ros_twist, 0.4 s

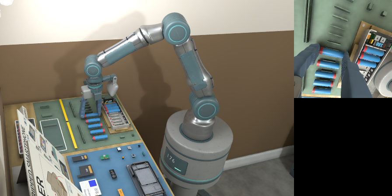R 412 -316 23, -11 5 -99, -92 36 12, 63. Base. Camera 1198 658 958, -63 -55 -55, -71 69 13

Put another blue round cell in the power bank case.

twist: {linear: {x: 0.001, y: -0.001, z: 0.046}, angular: {x: 0.00, y: 0.00, z: 0.00}}
gripper: {position: 0.060}
cmd_vel: {linear: {x: 0.000, y: 0.000}, angular: {z: 0.000}}
